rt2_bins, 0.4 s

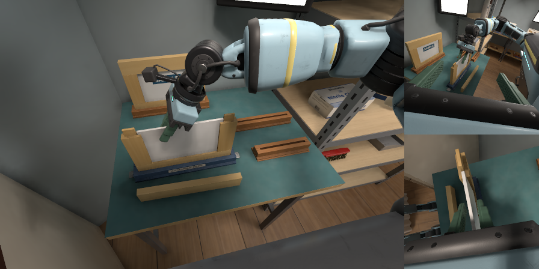R 499 18 175, 0 52 -86, 100 0 0, 23. L 347 302 393, 33 -91 -25, -94 -34 -1, 110. Base. Head -12 49. Camera 188 -16 513, 64 -13 -76, -21 -98 0

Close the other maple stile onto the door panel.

0 127 124 144 128 128 128 201 128 128 128 128 128 128 0 128 128 128 128 128
